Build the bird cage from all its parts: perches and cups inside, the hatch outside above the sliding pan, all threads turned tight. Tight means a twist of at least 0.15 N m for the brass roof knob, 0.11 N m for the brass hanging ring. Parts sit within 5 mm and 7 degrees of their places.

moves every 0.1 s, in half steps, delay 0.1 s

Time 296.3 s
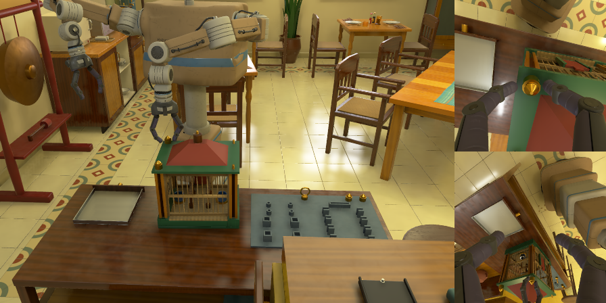C528 R366623610521597486556500583069t500457646i500542647e328543667 L445650563500600500595500530033t500525646i500475647e494559572

L504498502500410500500
L506498501500436500500t500496500i500505500e497508502
L504498502500466500500t500496500i500505500
Lt500496500i500505500
Lt500501500i500505500
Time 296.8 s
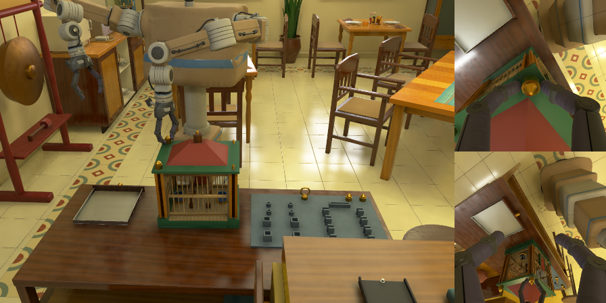C528 R366623610521597486556500583069t500457646i500542647e328543668 L445650563500600501554499584023t500520646i500481647e494561572

Lt500498499i500504498
L504498502500504500500t500493498i500510496
L505498504500522500500t500488496i500515494
L505496504500548500500i500515494
L504496502498578501500i500516494
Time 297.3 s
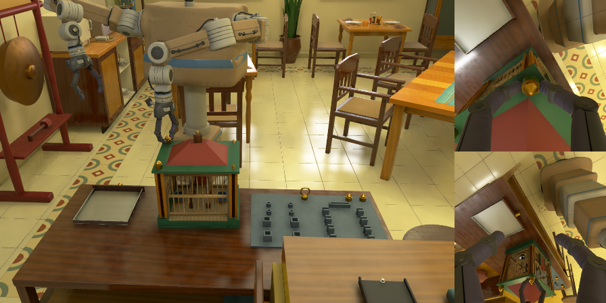C528 R366623610521597486556500583069t500457646i500542647e328543668 L445650563500600501559499581019t500519646i500483646e494560572

L504496502498598501500
L505496504500608500500e492474510
L505496504500610500500
L505496504500610500500
L504496502500610500500
